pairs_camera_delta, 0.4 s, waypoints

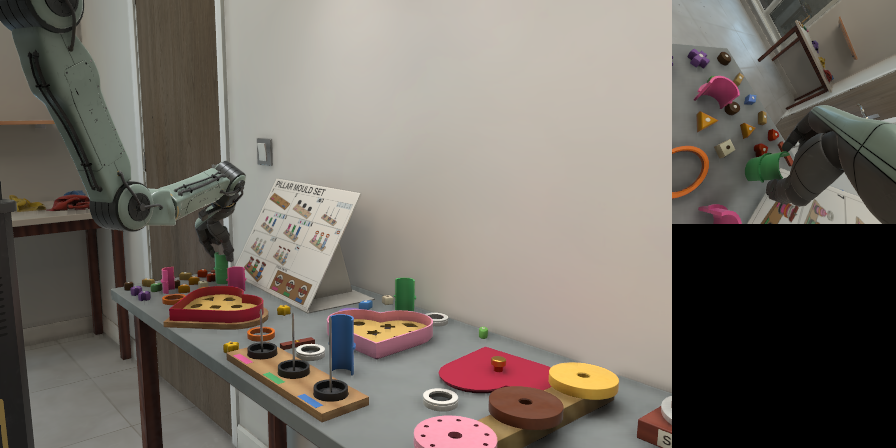R -320 83 1724, 23 88 41, -74 -12 67, 34, tips 19 20 149, 19 93 150, 8 53 89, -13 49 79. Base. Camera 1262, -1 -98 -17

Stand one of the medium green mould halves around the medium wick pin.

position x=-1 y=+0 z=+0 grip=-12 thumb thumb_x=+0 thumb_y=+7 thumb_z=+0 index index_x=+0 index_y=-9 index_z=+0 ring ring_x=+0 ring_y=+0 ring_z=+0 | base forward=+0 left=+0 turn_left=+0.0
